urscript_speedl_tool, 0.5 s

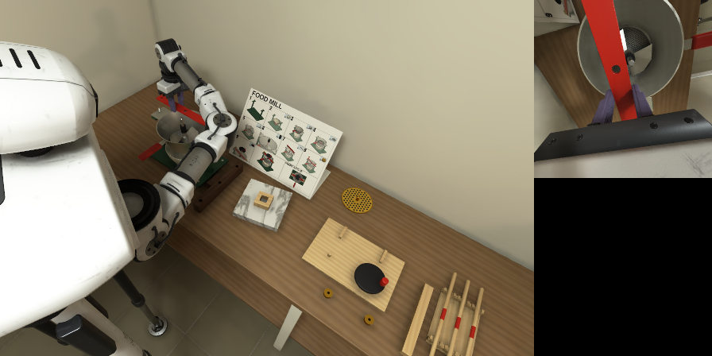R -282 763 969, 0 100 0, -56 0 -83, 31. Base. Camera 1786, 6 77 64, 100 -8 0

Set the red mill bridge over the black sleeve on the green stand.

speedl(in_tool([-0.003, 0.042, 0.015, 0.00, 0.00, 0.00]), a=5)
rq_move(255)
set_base([0.000, 0.000, 0.000])
